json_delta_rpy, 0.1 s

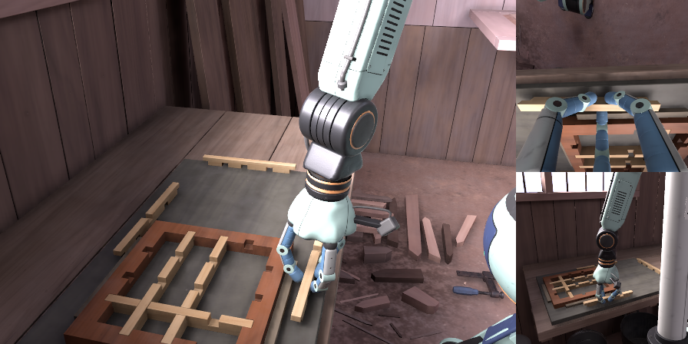R 269 286 39, 8 2 -100, 24 97 3, 18, tips 0 -18 146, 13 6 148, -17 10 147. Base. Camera 31 815 505, 48 -75 -45, -84 -53 0

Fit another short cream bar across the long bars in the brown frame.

{"arm": {"grip": 0.01, "index": {"index_x": -1.0, "index_y": 0.2, "index_z": 0.0}}}
